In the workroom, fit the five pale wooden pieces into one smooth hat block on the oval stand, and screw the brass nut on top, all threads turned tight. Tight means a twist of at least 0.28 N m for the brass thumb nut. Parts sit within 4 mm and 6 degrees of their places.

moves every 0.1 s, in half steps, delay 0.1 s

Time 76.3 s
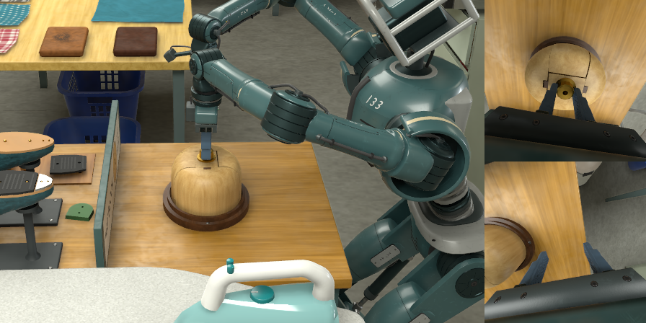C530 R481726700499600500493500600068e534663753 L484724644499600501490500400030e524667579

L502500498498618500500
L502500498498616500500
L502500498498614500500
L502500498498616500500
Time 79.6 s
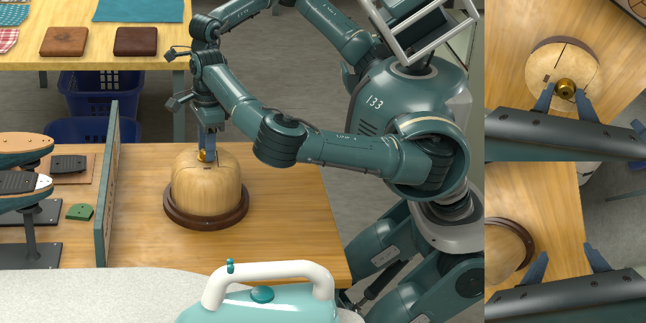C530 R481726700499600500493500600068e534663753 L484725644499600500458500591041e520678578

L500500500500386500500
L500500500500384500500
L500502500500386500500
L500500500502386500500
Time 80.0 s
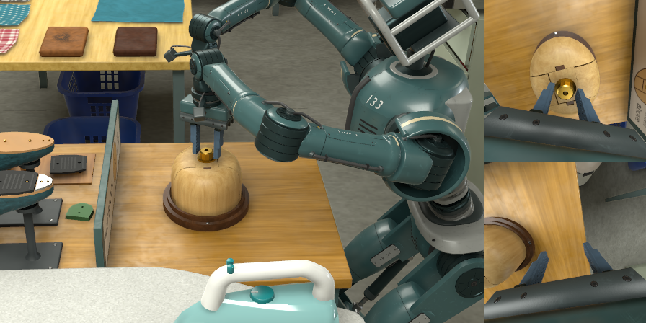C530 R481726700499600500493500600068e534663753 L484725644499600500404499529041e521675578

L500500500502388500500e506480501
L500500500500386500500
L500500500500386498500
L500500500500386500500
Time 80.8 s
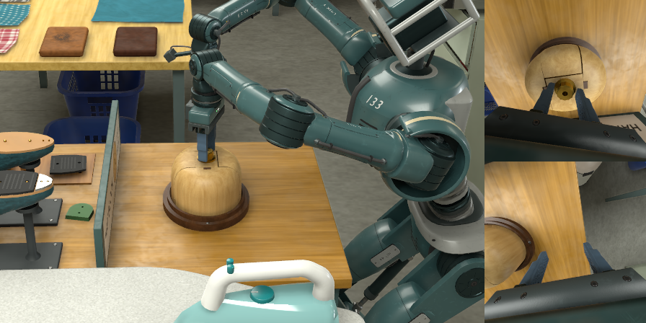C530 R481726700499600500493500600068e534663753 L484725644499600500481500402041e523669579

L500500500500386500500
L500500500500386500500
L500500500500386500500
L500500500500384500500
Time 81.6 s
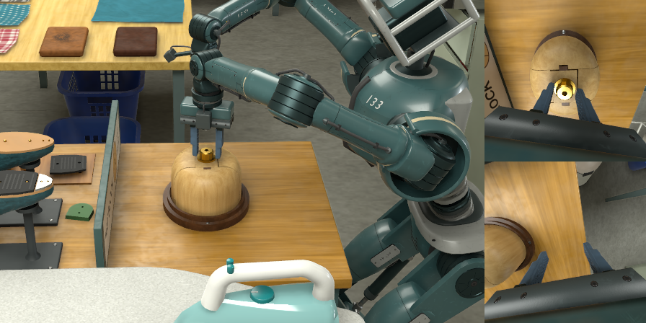C530 R481726700499600500493500600068e534663753 L485725644499600500600501491041e527659583

L500500500500474500500
hold
L500500500500500500460
hold
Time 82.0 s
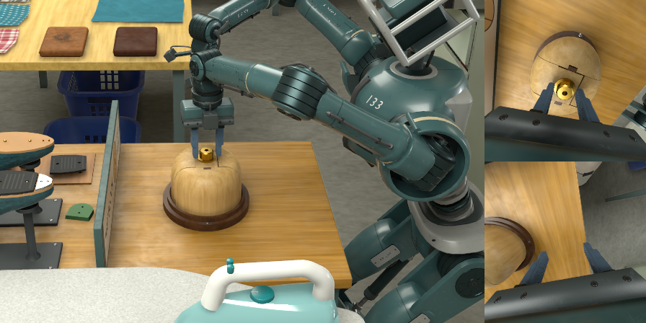C530 R481726700499600500493500600068e534663753 L484725644499600500598501521041e528657584

hold
hold
hold
hold
L502500500500546500500
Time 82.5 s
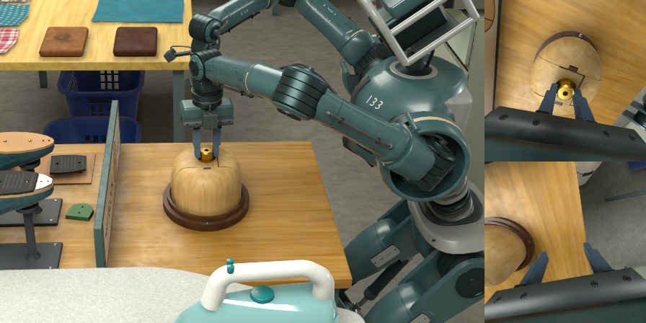C530 R481726700499600500493500600068e534663753 L484725644499600500598501521030e528657584

L502500500500594500500
L502500500500612500500
L502500500500616500500
L502500500500616500500
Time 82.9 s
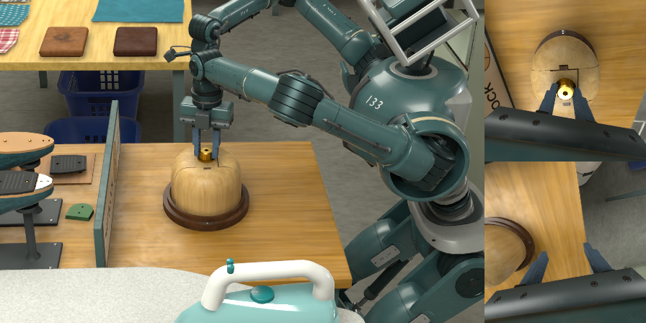C530 R481726700499600500493500600068e534663753 L484725644499600500595501469030e526661582

L502500500500616500500
L502500500500614498500
L502500500500616498500
L502500500500616500500
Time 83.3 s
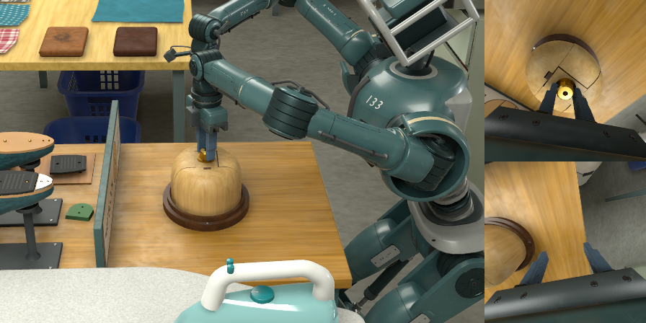C530 R481726700499600500493500600068e534663753 L484725644499600500541501409030e524666580

L502500500500616500500e495514495
L502500498500614500500
L502500498500616500500
L502500498500614500500
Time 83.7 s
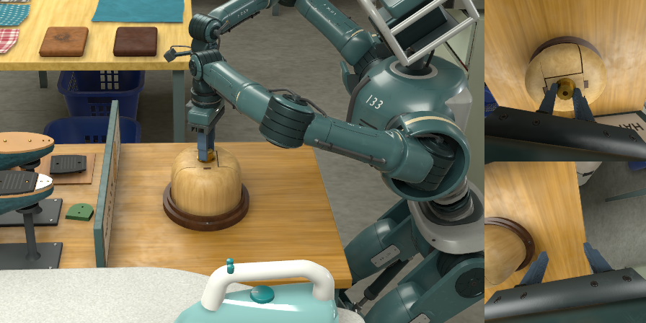C530 R481726700499600500493500600068e534662753 L484725644499600501459500409030e523669579

L502500498498616500500
L502500498498616500500
L502500498500616500500
L502500498500614500500
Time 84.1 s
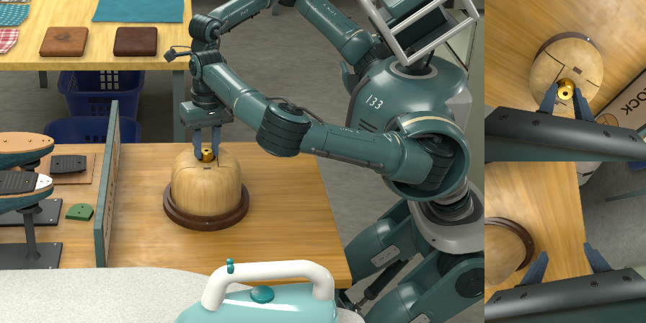C530 R481726700499600500493500600068e534662753 L484725644499600501405500469030e521674578

L500500498500616500500
L500500498500616500500e498508500
L500500498500616502500
L500500498500614502500
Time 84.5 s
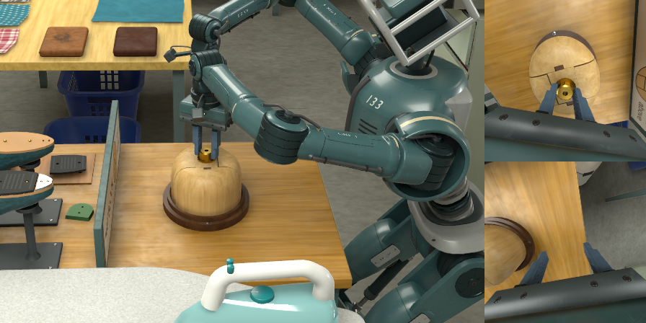C530 R481726700499600500493500600068e534663753 L484725644500600501414499550030e521677578

L500500498500614502500
L500500498500614502500
L500500500500614500500
L500500500500612500500
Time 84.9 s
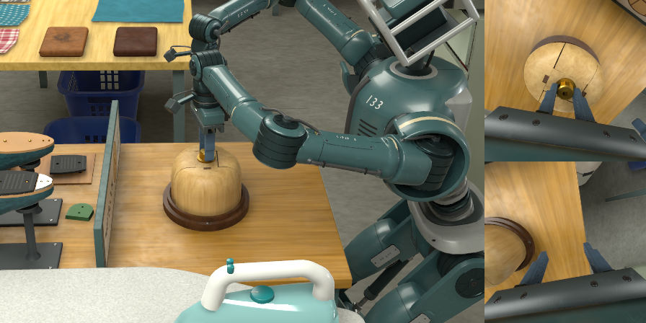C530 R481726700499600500493500600068e534663753 L484725644499600501480499598030e520679578

L500500500500612500500
L500500500500602500500
L500500500500586500500
L500500500500562502500
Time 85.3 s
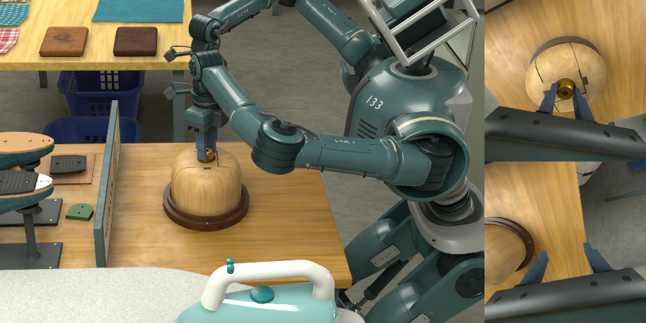C530 R481726700499600500493500600068e534663753 L484725644500600501556500583030e519682578

L500500500500540502511
L500500500500522500500
hold
hold
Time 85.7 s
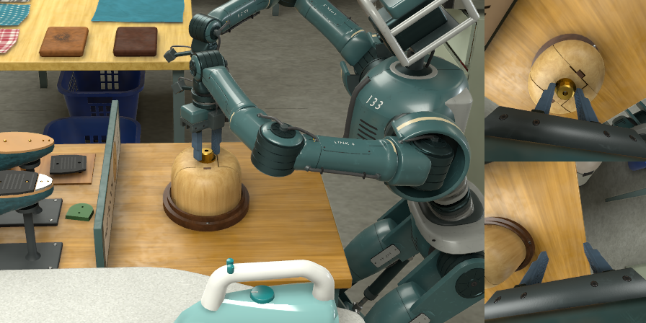C530 R481726700499600500493500600068e534663753 L484725644499600501579500561038e519683578

hold
hold
L500500500500456500500e502488500
L500500500500412500500
L500500500500394500500
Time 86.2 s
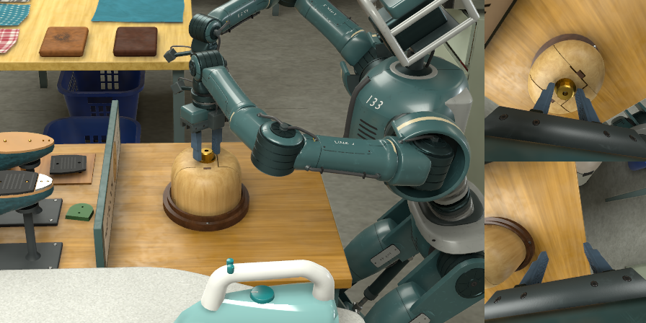C530 R481726700499600500493500600068e534663753 L484725644500600501573500568041e519682578

L500500500500394500500
L500498500500394500500
L500498500500394500500
L500500500500394500500
